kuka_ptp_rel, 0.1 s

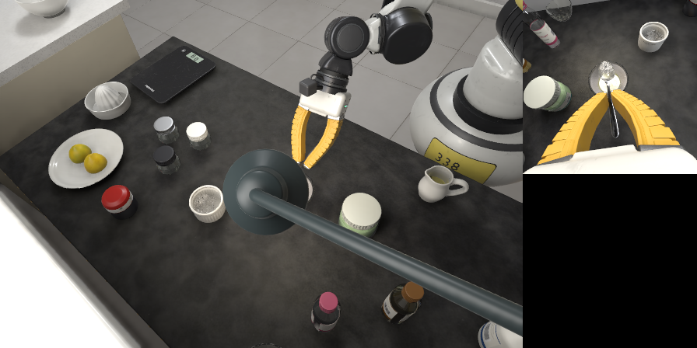R joints 48 23 160 31 70 119, 426 -254 70, 58 7 -81, 12 -99 1, 5. Torso joints 22. Camera 785 -10 666, -39 -41 -82, -63 77 -9

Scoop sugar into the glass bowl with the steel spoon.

PTP_REL {A1 0.18, A2 0.11, A3 0.08, A4 0.24, A5 0.20, A6 -0.64}
GRIP(0.2)
